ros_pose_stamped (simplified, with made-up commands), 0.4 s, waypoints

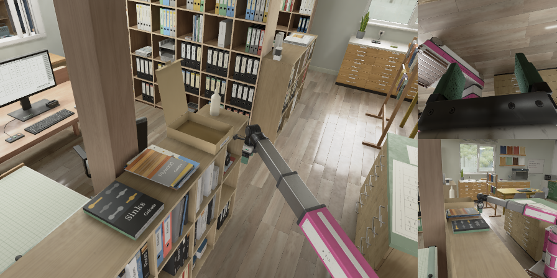R 246 -877 878, 3 -1 -100, -49 -87 -1, 80. Camera 592 426 1891, -7 -82 -56, -100 4 7
pose: {position: {x: 0.2458, y: -0.8773, z: 0.8777}, orientation: {x: 0.968, y: -0.251, z: 0.014, w: 0.001}}
gripper: {position: 0.0800}

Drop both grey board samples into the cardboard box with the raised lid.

pose: {position: {x: 0.1943, y: -0.9664, z: 0.8449}, orientation: {x: 0.962, y: -0.274, z: -0.002, w: 0.000}}
